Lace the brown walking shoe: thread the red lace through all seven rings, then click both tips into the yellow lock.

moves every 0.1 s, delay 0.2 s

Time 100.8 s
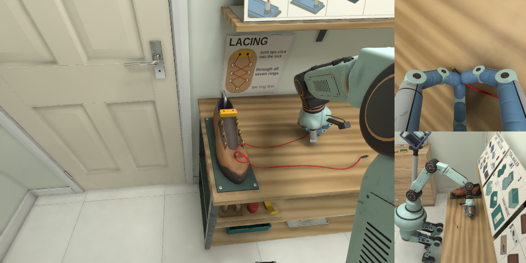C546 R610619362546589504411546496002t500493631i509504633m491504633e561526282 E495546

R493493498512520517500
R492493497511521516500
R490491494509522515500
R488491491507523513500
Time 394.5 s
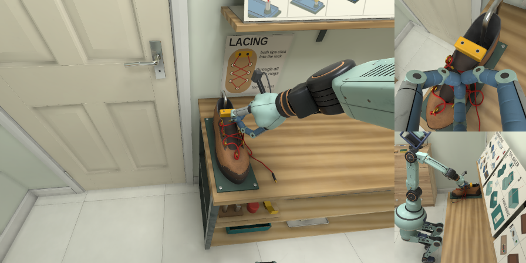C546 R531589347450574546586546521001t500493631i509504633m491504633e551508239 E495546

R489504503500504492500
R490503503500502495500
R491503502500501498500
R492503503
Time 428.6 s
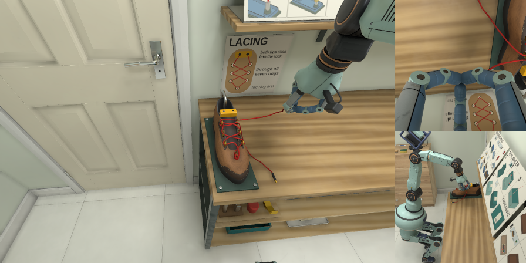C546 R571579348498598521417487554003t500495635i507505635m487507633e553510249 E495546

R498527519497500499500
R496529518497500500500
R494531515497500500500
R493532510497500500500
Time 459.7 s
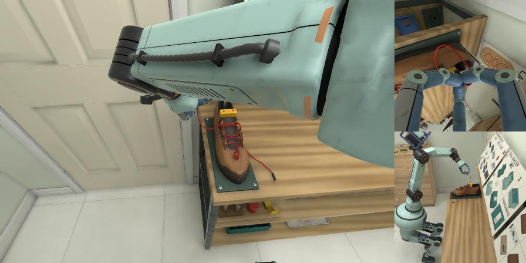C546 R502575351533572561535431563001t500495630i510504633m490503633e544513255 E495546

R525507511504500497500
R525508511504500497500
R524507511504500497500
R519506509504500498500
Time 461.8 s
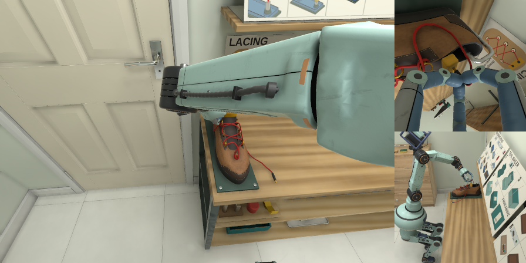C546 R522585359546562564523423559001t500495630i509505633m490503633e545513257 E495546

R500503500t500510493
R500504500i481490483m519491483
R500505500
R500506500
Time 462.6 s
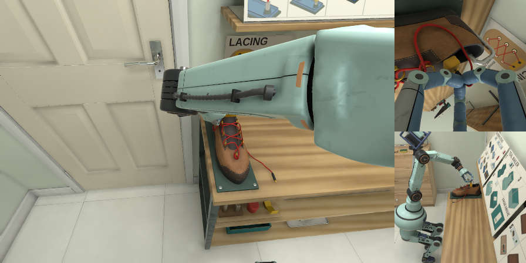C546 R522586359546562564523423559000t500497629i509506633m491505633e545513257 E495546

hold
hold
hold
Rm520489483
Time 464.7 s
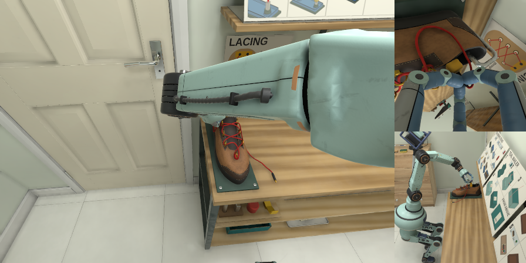C546 R521587359546562564523423559000t500497630i509506633m491504634e544513258 E495546

R500498500
hold
R500498500
hold
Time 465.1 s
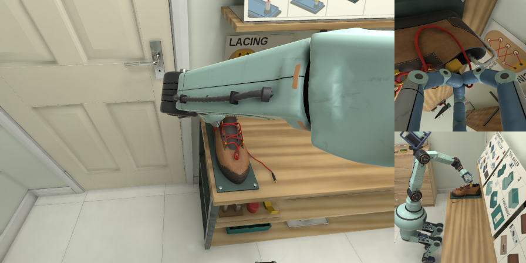C546 R521587359546562563523423559000t500496630i509505633m491503634e545513257 E495546

hold
R500498500t500510493
R500497500
hold
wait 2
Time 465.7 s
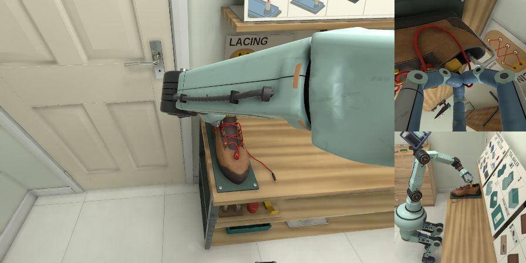C546 R522587359546562563523423559000t500495630i509505634m491503634e545513257 E495546

R500497500
hold
R500497500
hold
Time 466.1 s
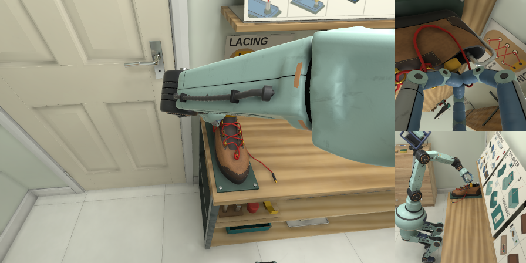C546 R522586359546562563523423559000t500495630i509505634m491503634e545513257 E495546

hold
hold
hold
R500498500
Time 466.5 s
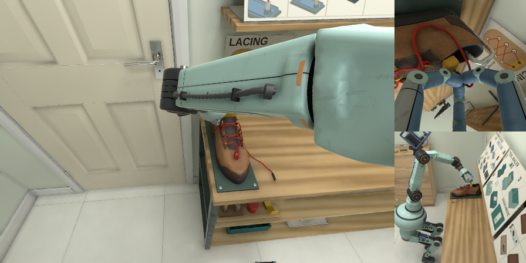C546 R521585359546562564523423559000t500495630i509505634m491503634e545513257 E495546

R500495500500502499500
R500492500500508499500
R499492501500513500500
R499495501500510500500
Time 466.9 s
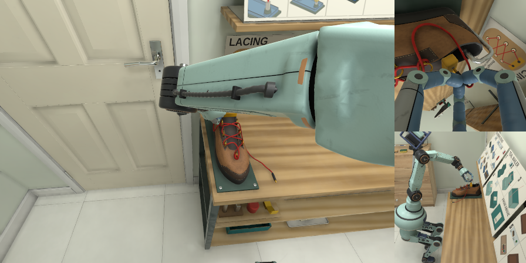C546 R522584359547562563524423559000t500496630i509505634m491503634e545513257 E495546

hold
hold
R500504499501498498500
R500508499501497497500
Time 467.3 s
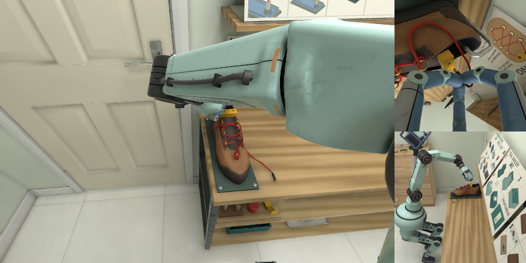C546 R522582359554562557531423555000t500496630i509505634m491503634e541515260 E495546

R500508500501498498500
R500507500
hold
hold
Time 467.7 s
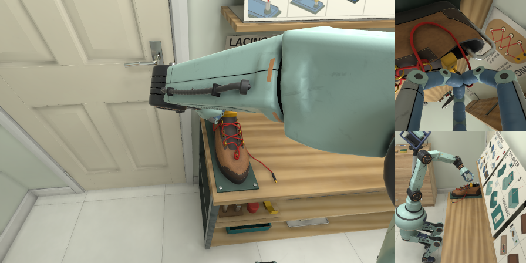C546 R522584359554560559527421555000t500496630i509505634m491503634e541515261 E495546

Ri481489483
hold
hold
hold
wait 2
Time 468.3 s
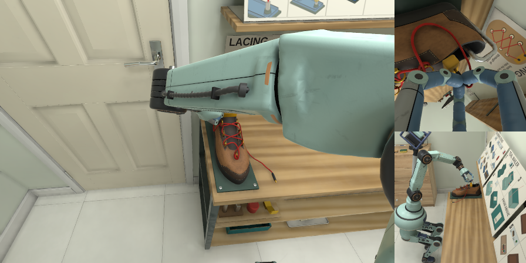C546 R522585359554560559527421555000t500496630i508505634m490503634e541515261 E495546

R500501500t500511492i480488481m522490480
R500502500t500512491i479487479m523489478
R500504500
R500505500i478487479
R500505501
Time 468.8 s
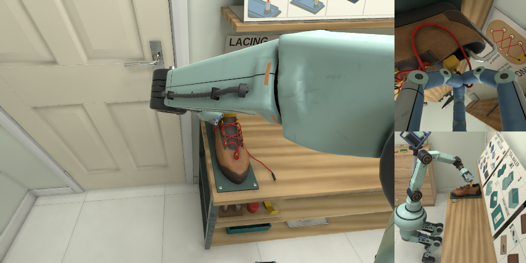C546 R522586359554560559527421555000t500496630i508506634m490503634e541515261 E495546

R500506501
R500507501
R500507500
R499507500
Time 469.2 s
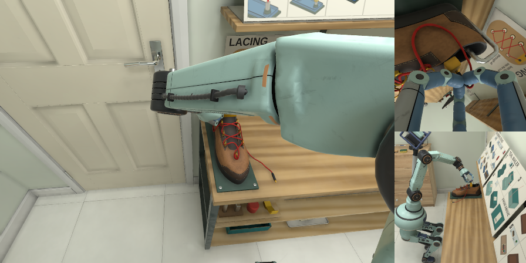C546 R522587359554559559527421555000t500497630i508507634m490503634e541515261 E495546

hold
hold
hold
Rm524488477
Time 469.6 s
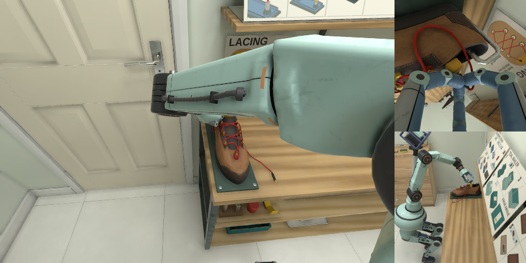C546 R522587359554559559527421555000t500498629i507508634m490503635e541516262 E495546

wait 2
R499505501
R498505501
hold
R497505501
hold
R498505501
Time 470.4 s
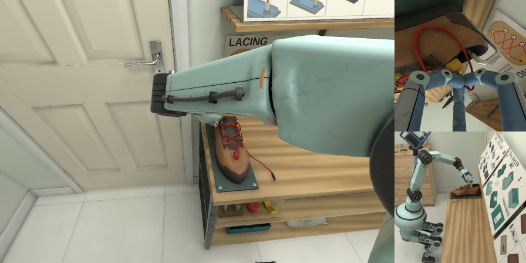C546 R521587359554559559527421555000t500498629i507509633m490503635e540516262 E495546

hold
R498506501
hold
Rt500510492
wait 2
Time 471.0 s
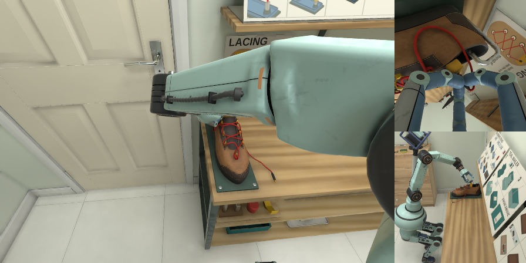C546 R521588359554559559527421555000t500498629i507509633m490503635e540516262 E495546

hold
R498505501499500499500
R498505501498500496500
R498505502498500495500
R499505502497500495500
R499505502497500494500
R499505501497499494500
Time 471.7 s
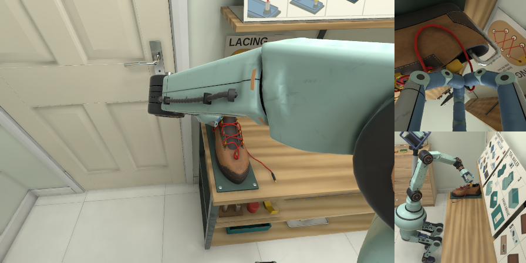C546 R521588359557558558524420556000t500498629i507509633m490503635e539516263 E495546

R500505501498499495500
Ri480483479
hold
hold
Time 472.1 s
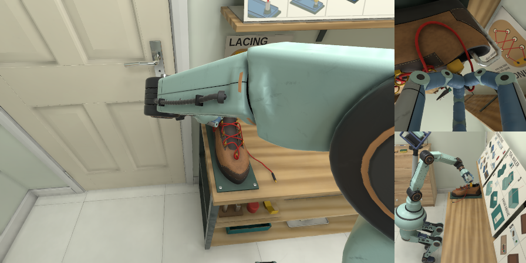C546 R521588359561555557517421559000t500498629i506509633m490503635e537518265 E495546

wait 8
R500505502
hold
hold
R499504501
hold
R500505500
hold
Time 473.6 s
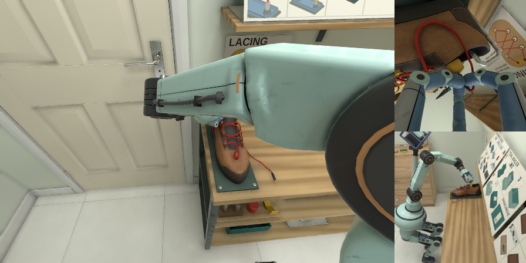C546 R521588359561555557517421559000t500498629i506509633m490503635e537518265 E495546

R501504500
R501504501
R502504501
R502504502
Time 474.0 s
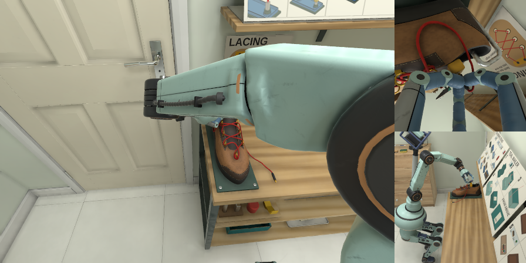C546 R521588359561555557517421559000t500498629i506509633m490503635e537518265 E495546

R502504503
R501504503
R501504504
R500505504
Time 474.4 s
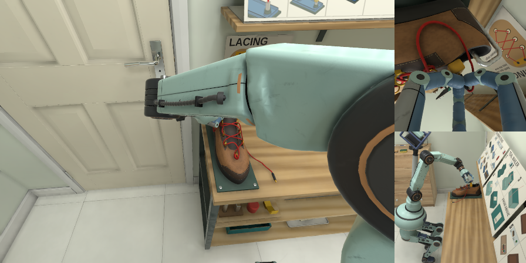C546 R521588359561555557517421559000t500498629i506509633m490503635e537518265 E495546

R499505504
hold
R498505503
hold
R498505502
R499505501
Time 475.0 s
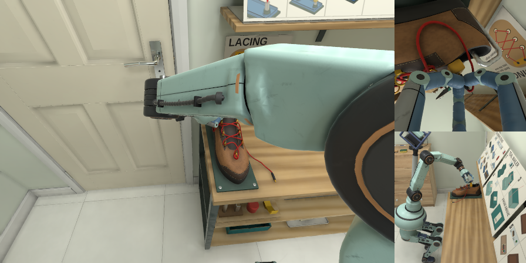C546 R521588359561555557516421559000t500498629i506509633m490503635e537518265 E495546

hold
R500504501
R500504502
hold
hold
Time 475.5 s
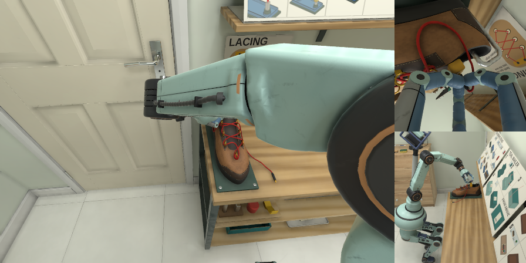C546 R521588359561555557516421559000t500498629i506509633m490503635e537518265 E495546

R500505502
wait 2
Rt500512491i478482477m526488475
R500505503499501499500t500512490i478482476m527488474
R500505503498501499500
R500506503498500499500
hold
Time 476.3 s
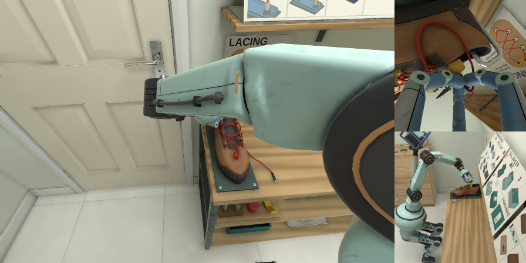C546 R521588359562555556516421559000t500498629i506509633m490503635e537518265 E495546

R499506503499500498500
R499506503498500498500
R499506503498500499500
R499506503498500499500
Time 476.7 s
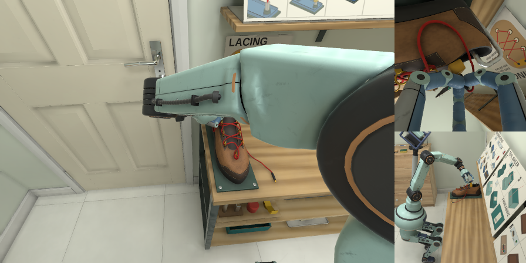C546 R521588359563555555515422561000t500499629i506509633m490503635e536518266 E495546

hold
R499506503499500499500
hold
hold
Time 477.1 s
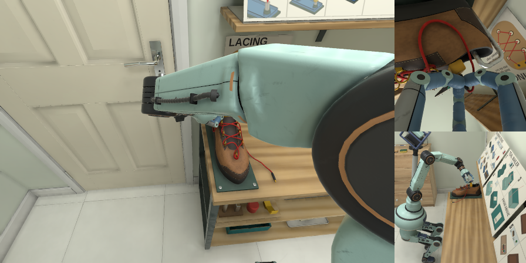C546 R521588359563555554514423562000t500499629i506509633m490503635e536519266 E495546

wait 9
R500501502t500510492i480483479m525489477
Rt500509493i481484481m523489479
R500499502t500508494i482484482m522490480
R500496502i483485483m522491481
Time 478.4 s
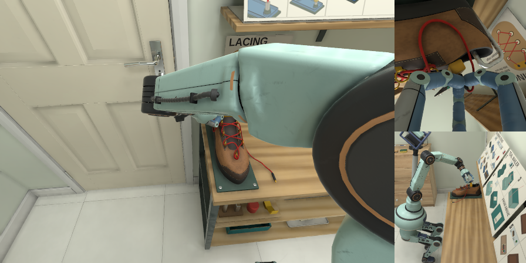C546 R521588359563556554514424563000t500498629i506509634m490503635e536518266 E495546

R500492502t500508494i484486484m521492482
R500490501t500508494i484487485m521493483
R500492500
R500498500m520494483
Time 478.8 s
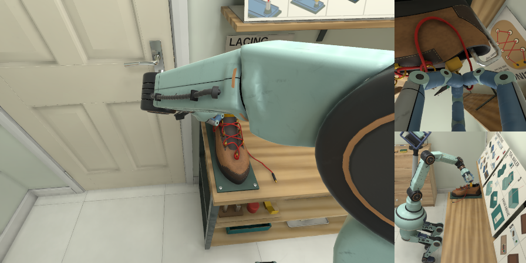C546 R521586359564555554514423563000t500497630i507507634m490501635e536518266 E495546

Ri485488486m520494484
hold
R500499500t500508495
R500494500
R500488499499499500500
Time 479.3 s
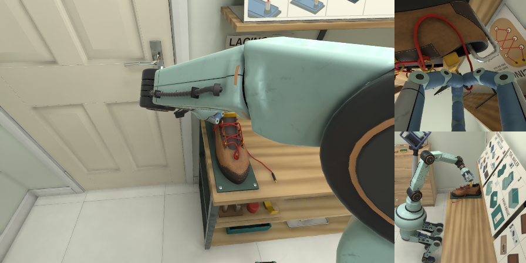C546 R521584359564555554514423563000t500497630i507507634m490501635e536518265 E495546

R501482496497495503500
R503478493493490507500
R505479490489485510500
R505483489487482512500
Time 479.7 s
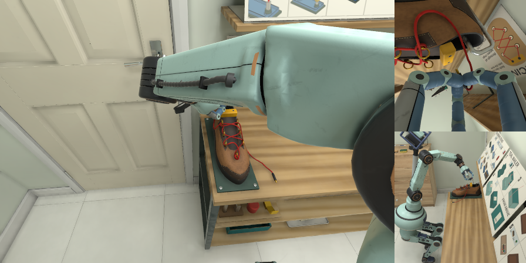C546 R522579358559559555513426566000t500497630i506507634m490501635e539516262 E495546

R505484488486480513500
R506484488486480513500
R507485488486479513500
R508487490486478512500
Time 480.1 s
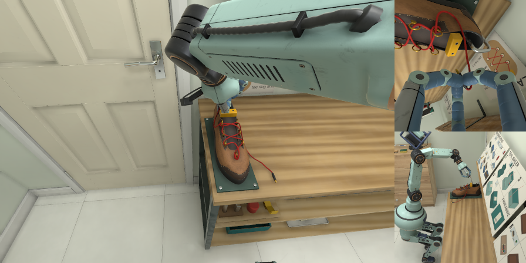C546 R523571353532578554504442581000t500497630i507507634m490501635e551511250 E495546

R512489492486478509500
R515493494486477506500
R522501497487476501500
R528507500489475496500
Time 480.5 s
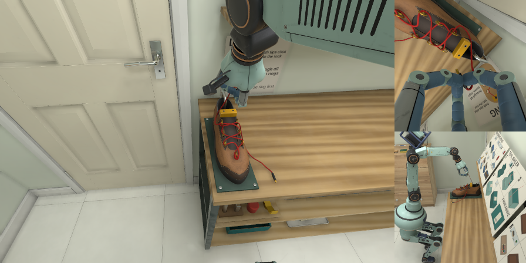C546 R527566349504591542484459590000t500497630i507507634m490501635e555509241 E495546

R533512502491475492500
R535515504492475490500
R535518505492475489500
R532520506492475488500
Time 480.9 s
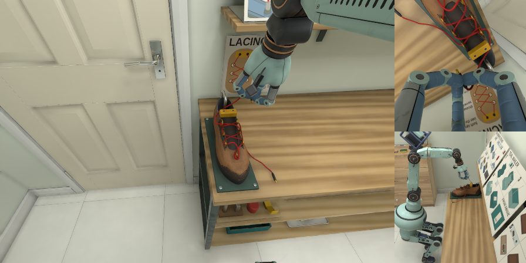C546 R540570349498596528449475583000t500497630i507507634m490501635e553509244 E495546

R527523506492476488500
R524527506492477487500
R519530507492478486500
R514534508491479485500
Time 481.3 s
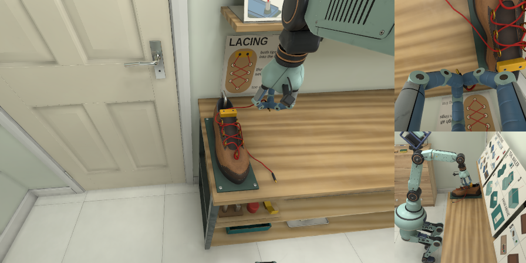C546 R553579351506598516420495560000t500497630i506507634m490501635e552511252 E495546

R509537508490479484500
R506539508490479484500
R505541509491480484500
R505540509491480485500
